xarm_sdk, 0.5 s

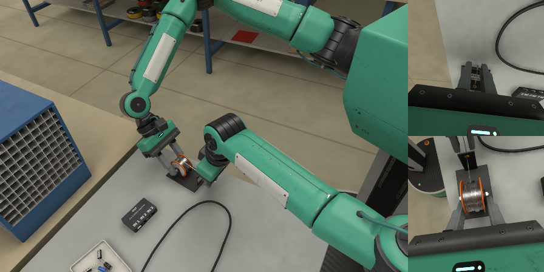R 543 -367 28, -16 55 -82, 96 28 0, 39. L 507 -259 41, 6 -25 -97, 96 28 -1, 16. Camera 783 159 703, -38 -60 -70, -80 60 -7
right.set_servo_cartesian([543.0, -367.5, 28.4, -179.9, -34.9, 106.2])
right.set_gripper_position(299)
left.set_servo_cartesian([507.0, -259.4, 41.4, -179.4, 14.8, 106.6])
left.set_gripper_position(125)

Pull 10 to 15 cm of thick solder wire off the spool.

right.set_servo_cartesian([542.7, -367.0, 28.1, -179.8, -35.0, 106.1])
right.set_gripper_position(0)
left.set_servo_cartesian([503.8, -246.3, 41.8, -179.5, 14.8, 106.6])
left.set_gripper_position(2)
